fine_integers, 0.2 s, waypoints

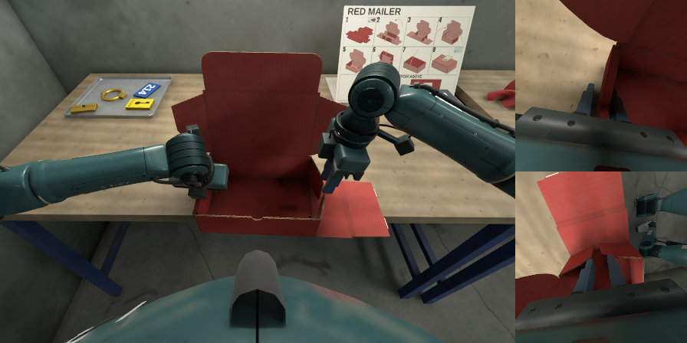R 427 -145 879, 1 11 -99, -100 5 0, 24. L 475 121 803, 42 4 -90, -5 -100 -7, 26. Base. Head 0 48. Camera 106 -1 1266, 67 0 -74, 0 -100 0
42698,-14533,87939,-21046,22228,1114,2405,47463,12101,80273,-30105,916,-6689,2554,0,0,0,-6,8367

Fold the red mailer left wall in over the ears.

42830,-14494,87857,-21050,22231,1145,2405,47582,12305,78895,-29889,873,-6862,2554,-7,-5,2,3,8355
